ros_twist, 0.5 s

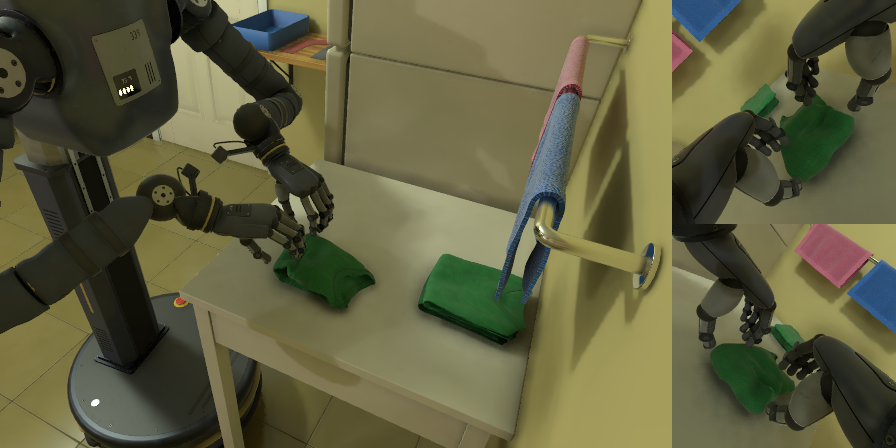R 431 -76 876, 39 19 -90, 81 40 43, 45, tips 15 17 124, 21 77 125, 4 77 125, -12 77 121, -27 79 109. L 432 25 860, 23 -8 -97, -91 34 -25, 45, tips 15 -17 124, 21 -77 125, 4 -77 125, -13 -77 122, -28 -79 109. Base. Camera 717 -635 1422, -25 75 -61, 94 34 4

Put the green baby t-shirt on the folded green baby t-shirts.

right_twist: {linear: {x: -0.001, y: 0.021, z: -0.057}, angular: {x: -0.01, y: 0.02, z: -0.04}}
right_gripper: {position: 0.045}
right_thumb: {thumb_x: 0.000, thumb_y: 0.000, thumb_z: 0.000}
right_index: {index_x: 0.000, index_y: 0.000, index_z: 0.000}
right_middle: {middle_x: 0.000, middle_y: 0.000, middle_z: 0.000}
right_ring: {ring_x: 0.000, ring_y: 0.000, ring_z: 0.000}
right_little: {little_x: 0.000, little_y: 0.000, little_z: 0.000}
left_twist: {linear: {x: 0.004, y: 0.001, z: -0.049}, angular: {x: 0.02, y: 0.06, z: -0.02}}
left_gripper: {position: 0.045}
left_thumb: {thumb_x: 0.000, thumb_y: 0.000, thumb_z: 0.000}
left_index: {index_x: 0.000, index_y: 0.000, index_z: 0.000}
left_middle: {middle_x: 0.000, middle_y: 0.000, middle_z: 0.000}
left_ring: {ring_x: 0.000, ring_y: 0.000, ring_z: 0.000}
left_little: {little_x: 0.000, little_y: 0.000, little_z: 0.000}
cmd_vel: {linear: {x: 0.000, y: 0.000}, angular: {z: 0.000}}
